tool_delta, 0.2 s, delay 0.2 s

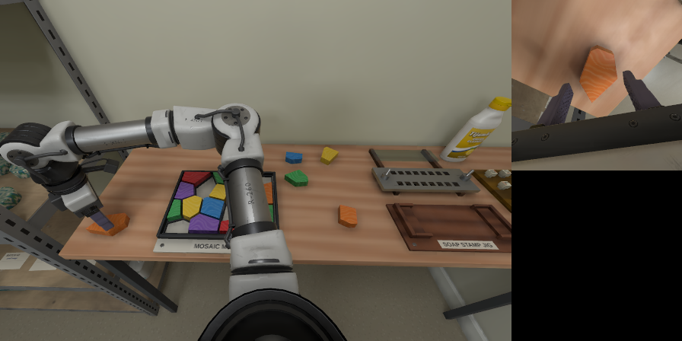R -396 446 283, 0 100 0, 71 0 -71, 73. Base. Camera 503, 0 71 70, 100 0 0

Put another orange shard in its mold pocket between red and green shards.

R500502516 B500500500
